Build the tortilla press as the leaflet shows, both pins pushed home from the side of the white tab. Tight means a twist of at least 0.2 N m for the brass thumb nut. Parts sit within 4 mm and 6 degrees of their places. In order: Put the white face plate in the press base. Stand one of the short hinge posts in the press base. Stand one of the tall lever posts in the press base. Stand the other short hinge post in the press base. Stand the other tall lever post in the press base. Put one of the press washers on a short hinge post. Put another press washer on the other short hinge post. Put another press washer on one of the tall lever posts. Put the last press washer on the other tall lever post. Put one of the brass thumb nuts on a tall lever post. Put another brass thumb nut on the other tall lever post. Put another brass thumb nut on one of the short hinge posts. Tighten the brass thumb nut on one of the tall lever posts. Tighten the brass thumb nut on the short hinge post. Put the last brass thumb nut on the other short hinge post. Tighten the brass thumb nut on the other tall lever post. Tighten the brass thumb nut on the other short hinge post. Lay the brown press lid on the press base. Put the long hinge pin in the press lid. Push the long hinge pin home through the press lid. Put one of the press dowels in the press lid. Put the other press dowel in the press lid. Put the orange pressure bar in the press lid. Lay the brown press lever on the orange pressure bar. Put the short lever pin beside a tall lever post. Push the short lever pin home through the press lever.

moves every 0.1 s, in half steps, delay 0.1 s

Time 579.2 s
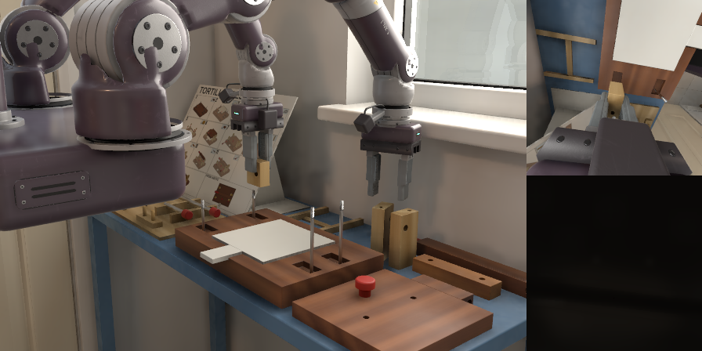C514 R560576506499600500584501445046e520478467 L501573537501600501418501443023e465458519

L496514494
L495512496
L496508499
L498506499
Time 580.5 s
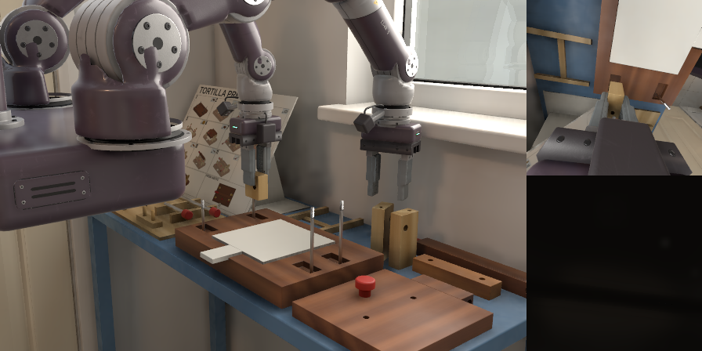C514 R560576506499600500584501445046e519478467 L500580536500600500419501442023e468464521

L498536499
L498522499
L498510499
hold
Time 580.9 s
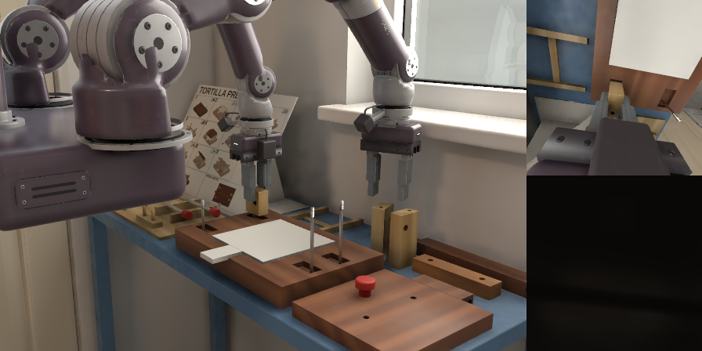C514 R560576506499600500584501445046e519478467 L500587536500600500419501442023e470469522

hold
L498502499
L498506499
L500510500
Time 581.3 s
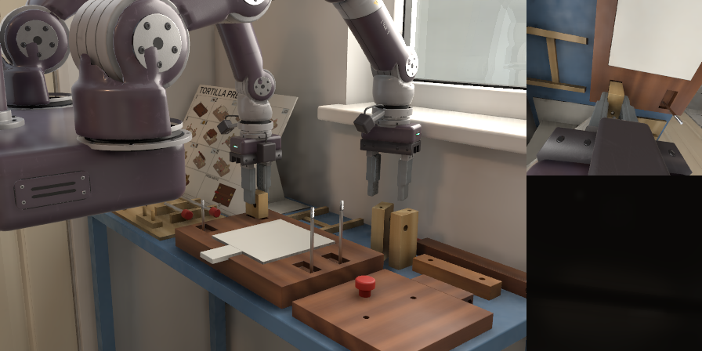C514 R560576506499600500584501445046e519478467 L500588536500600501419501442023e471469522

L500510500
L498510499
L498508499500498500500
hold
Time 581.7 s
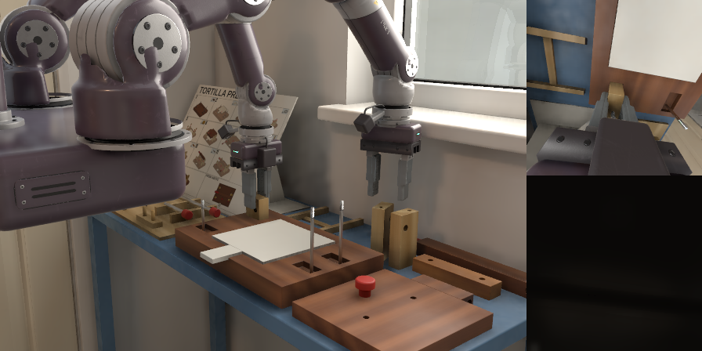C514 R560576506499600500584501445046e519478467 L500591536500600500419501441023e472471522

hold
hold
R496508500
R493518502501500498500
R493528502
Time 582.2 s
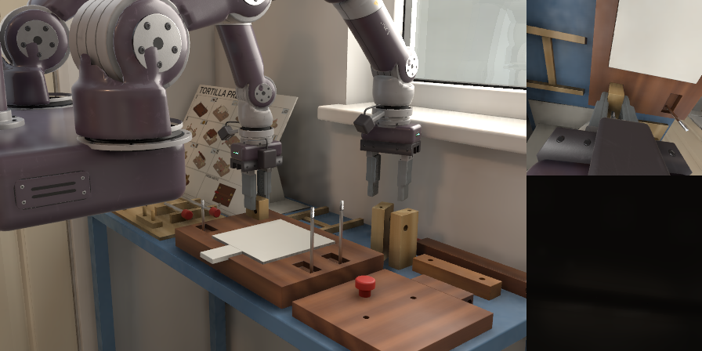C514 R559578506499600500584500445046e519479468 L500591536500600500419501441023e472472522

R494532500
R496530500
R498522499
R498512499
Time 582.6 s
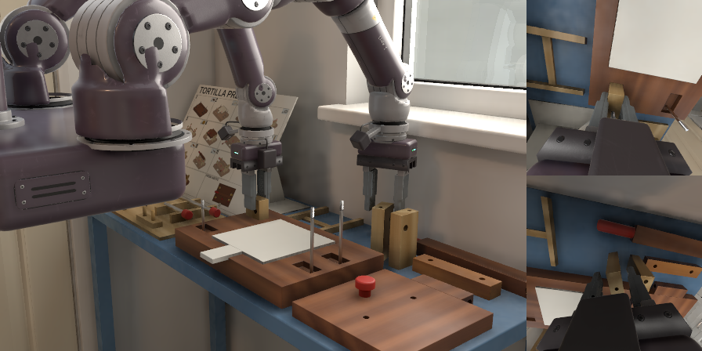C514 R559585506500600500584500445046e520484469 L500591536500600500419500441023e472471522

hold
R496498499
R496498499501502498460
R498498499501502498460
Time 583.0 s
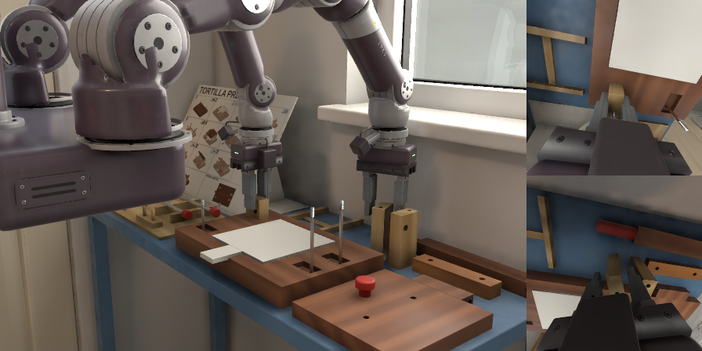C514 R559586506500600500583500445046e520484469 L500591536500600500419501441023e472472522

R499498497500500500465
hold
hold
hold
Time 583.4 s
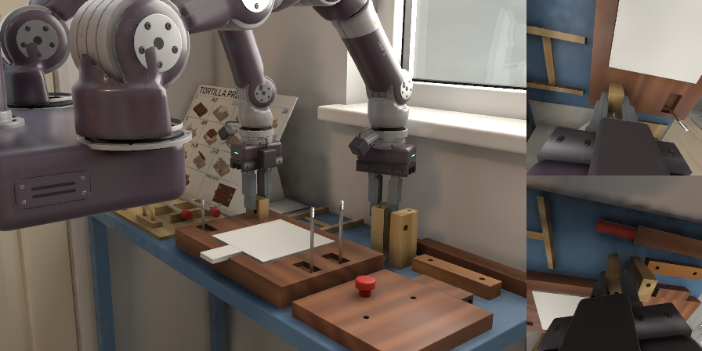C514 R559586506500600500583500445024e520484469 L500591536500600500419500441023e472472522

R498484499 L498498499500500500517
R496466499 L498496499
R489446494 L498486499
R483426487 L499472497
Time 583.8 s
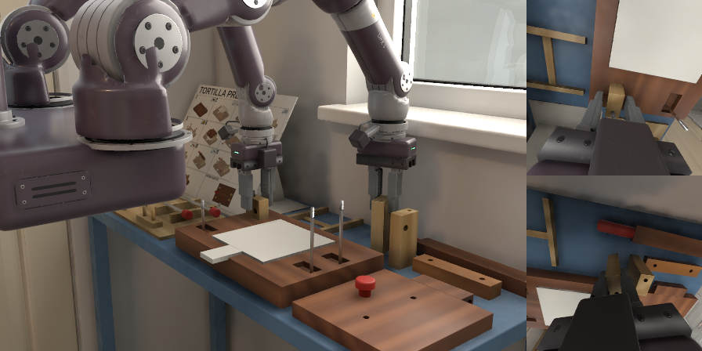C514 R558579506501600500583500445024e519478468 L500590536500600500419500441040e471471522

R475406482 L497458497
R468388477499498502500 L496450500
R461380472499492502500 L486456514500492500500
R457388467497480501500 L472470528500480500500
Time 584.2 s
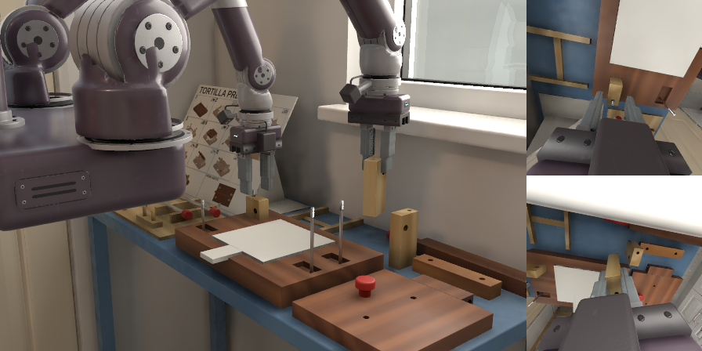C514 R552557501501600501585500447024e511459461 L499580537501600500421501439040e467463521

R451420456497446501500 L451486550500466500500
R447450443499414502500 L434496571500452500500
R444472438499398502500 L424502582502444501500
R447486441497398501500 L418502586502442501500
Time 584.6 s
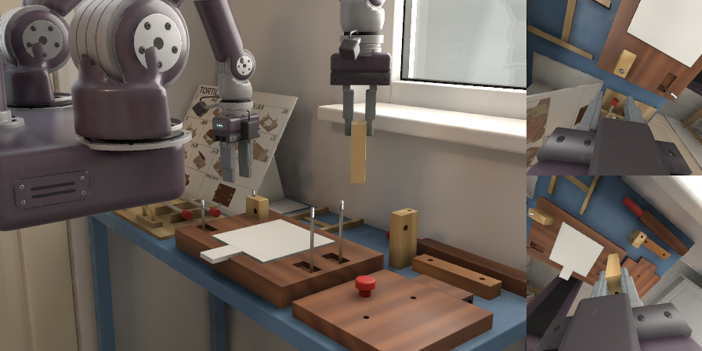C514 R541545489501600501600499501024e501445451 L486579552501600500445501416040e459461531

R452494445497406501500 L417502588500440500500
R460498453497420501500 L417502588501440503503
R475510469497448501500 L416502590501440503500
R488522487499478502500 L417502588502440501500
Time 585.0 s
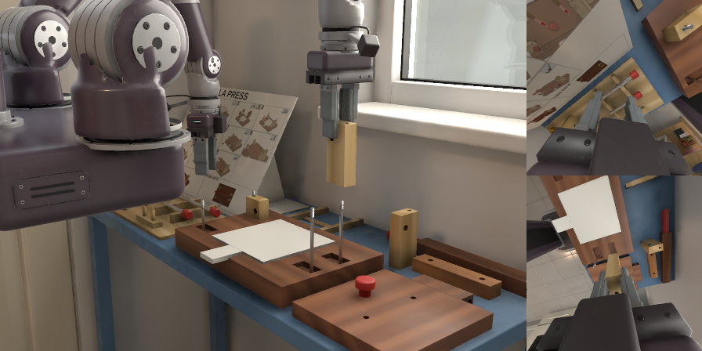C514 R533545480501600500583500556024e496440446 L468579571501600500487500401043e447462543

R496516494500492500500 L417504588502440501500
L416504590501440503500
L417502588501440503500
L419502585502442501500
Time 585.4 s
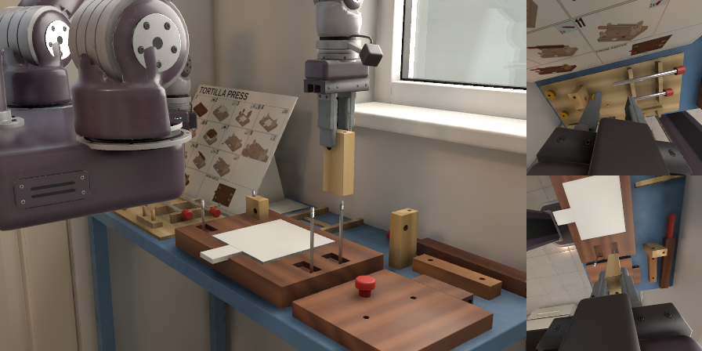C514 R532547480500600500581500559024e497441446 L452580589500600499527499404043e438465552

L432508572504450501500
L446514557503460503500
L470520534501476503500
L489524511502492501500
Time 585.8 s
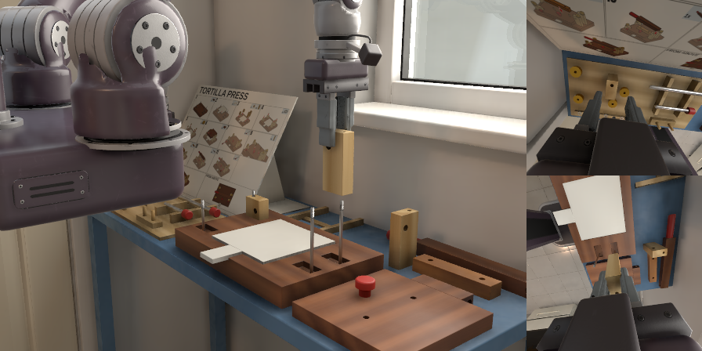C514 R532547480501600500581500558024e497441446 L438584604500600499559500419043e427473561

L497516501
hold
hold
hold
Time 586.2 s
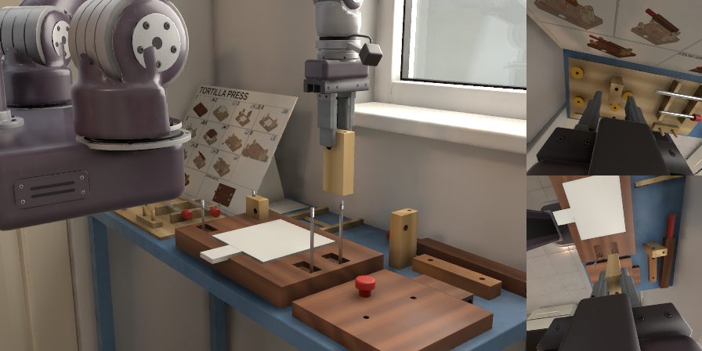C514 R532547480501600500581500558024e497441446 L438586604500600500559500420043e427475562

hold
hold
L501496496
R500500496
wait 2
